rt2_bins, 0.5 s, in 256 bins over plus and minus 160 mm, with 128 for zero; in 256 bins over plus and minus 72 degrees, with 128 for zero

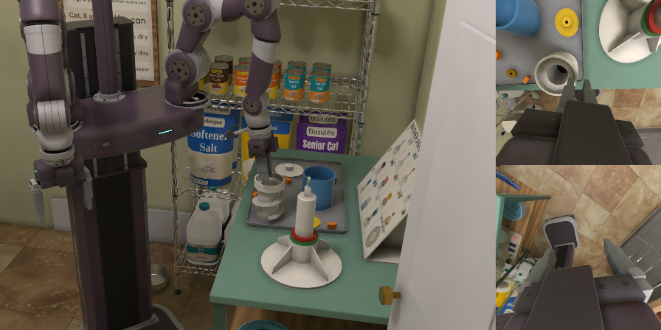R 320 -261 273, 0 0 -100, 0 -100 0, 94. L 254 335 168, 14 10 -98, 60 -80 0, 17. Base. Camera 1468 -553 968, -74 50 -46, 55 84 3

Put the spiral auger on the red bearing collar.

0 128 128 128 128 128 128 0 124 130 111 128 128 130 208 128 128 128
